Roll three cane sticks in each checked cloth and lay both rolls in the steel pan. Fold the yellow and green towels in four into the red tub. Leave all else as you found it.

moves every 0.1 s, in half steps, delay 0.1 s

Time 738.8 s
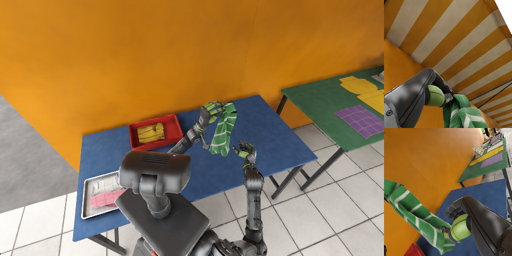C549 R557693389447530579583500555025t515527624i521567626m504567625r488568621l472570609e563735284 L536649415585463537531593521000t512461625i521455624m504451626r487453622l473451609e449736382

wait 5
L500498496
hold
hold
hold
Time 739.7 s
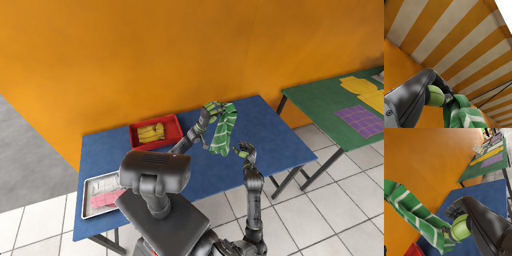C549 R557693389447530579583500555025t515527624i521567626m504567625r488568621l472570609e563735284 L536649415585463537531593521000t512461625i521455624m504451626r487453622l473451609e449736381

hold
hold
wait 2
R504498501500496500500 L498496499498502499500
R511496504500492500500 L498496499496504500500
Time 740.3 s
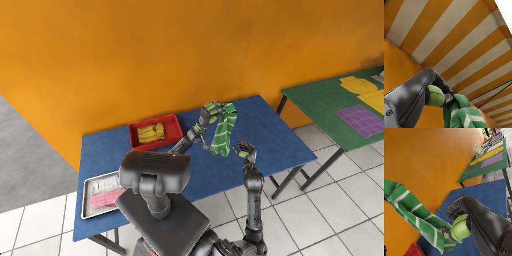C549 R557694389446530579583500556025t515527624i521567626m504567625r488568621l472570609e563734284 L536649415586463536531593520000t512461625i521455624m504451626r487453622l473451609e449736381

R520492508502488501500 L499496497491506501500
R524490509502484501500 L497498497487506499500
R526490510502480501500 L496498499487506499500
R524492509502480501500 L498496499487508499500
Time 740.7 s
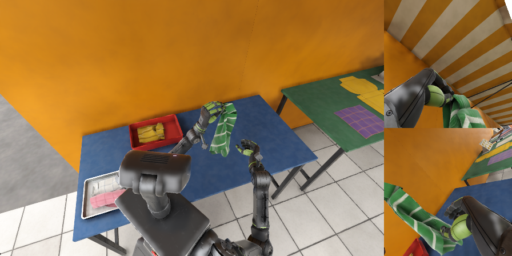C549 R562692391437529572575500566025t515527624i521567626m504567625r488568621l472570609e569730283 L536649415587466535532594511000t512461625i521455624m504451626r487453622l473451609e450738379

R522494511502482501500 L499496497487508499500
R517494511502482501500 L496496499487508501500
R513494511502482501500 L496496499487508501500
R511496511502482501500 L496496499487506499500
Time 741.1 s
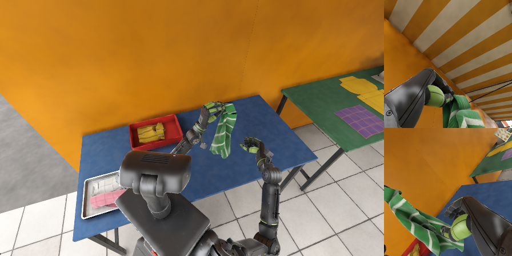C549 R566691393428528564567500574025t515527624i521567626m504567625r488568621l472570609e573726284 L536649415589470533532595501000t512461625i521455624m504451626r487453622l473451609e452739377

R508496512502482501500 L498498499487506499500
R506496511502482501500 L498498499487508499500
R502498511502482501500 L496496499487508499500
R502498511502482501500 L496496499487508499500
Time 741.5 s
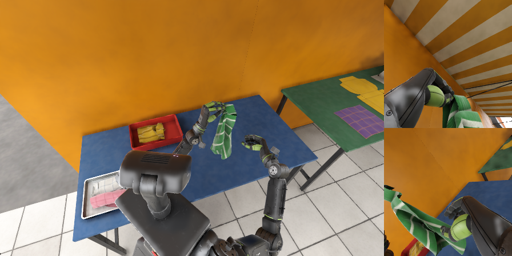C549 R568691395420527554556500583025t515527624i521567626m504567625r488568621l472570609e575722288 L536649415591473531532594490000t512461625i521455624m504451626r487453622l473451609e455740374

R502500511499482502500 L496496499487506501500
R501500513499482502500 L496496499487506501500
R501500515502482501500 L498496499487508499500
R499502514502482501500 L497498501487508499500
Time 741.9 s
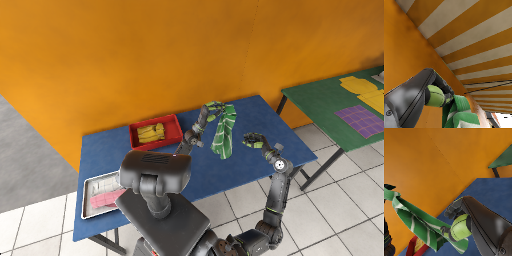C549 R568691398413526542543500590025t515527624i521567626m504567625r488568621l472570609e576719293 L536649415593477529530593479000t513461625i521455624m504451626r487453622l473451609e458741370

R499502513500484500500 L496498500487506499500
R498500512500486500500 L496498499489506500500
R497500507499490502500 L497496497494504500500
R496500505500494500500 L499496497496502500500
